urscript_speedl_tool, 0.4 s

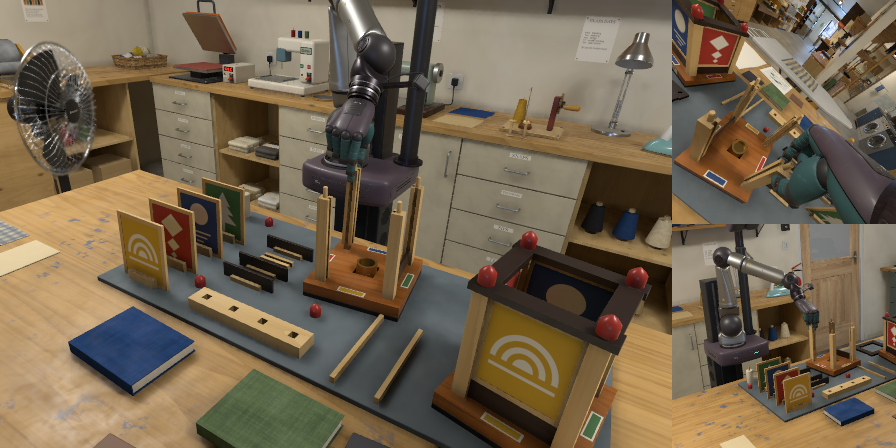R 47 289 820, -3 100 -2, -38 -3 -93, 7, tips 16 31 124, 16 60 126, 7 45 62, -10 43 56, -22 42 51. Base. Camera 493, 2 44 90, 100 -5 0

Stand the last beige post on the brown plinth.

speedl(in_tool([-0.002, 0.001, 0.024, 0.00, 0.00, 0.00]), a=5)
rq_move(255)
set_thumb([0.000, 0.000, 0.000])
set_index([0.000, 0.000, 0.000])
set_middle([0.000, 0.000, 0.000])
set_ring([0.000, 0.000, 0.000])
set_little([0.000, 0.000, 0.000])
set_base([0.000, 0.000, 0.000])
